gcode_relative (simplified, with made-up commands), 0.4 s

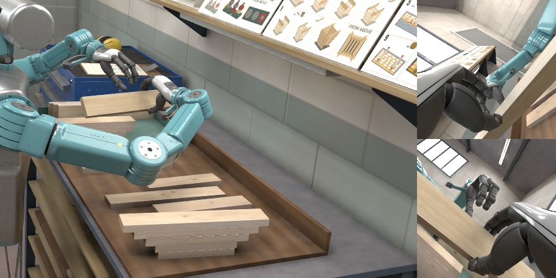R 524 61 213, -19 76 -62, -15 60 78, 51, tips 14 13 125, 21 79 125, 4 79 126. L 466 88 256, 47 -48 -74, -19 77 -61, 35, tips 15 -22 125, 21 -72 125, 4 -72 125. Base. Camera -123 -1660 696, 42 85 -31, 90 -42 10

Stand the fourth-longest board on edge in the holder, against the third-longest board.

T1 G91 G1 X0.0 Y0.0 Z0.0 A0.0 B0.0 C0.0 S36.6
T2 G91 G1 X4.8 Y-21.7 Z-29.8 A-0.2 B-0.4 C-0.5 S20.2
T2 M100 (thumb) 0.2 -5.1 0.0
T2 M100 (index) 0.0 5.3 0.0
T2 M100 (middle) 0.0 4.2 0.0
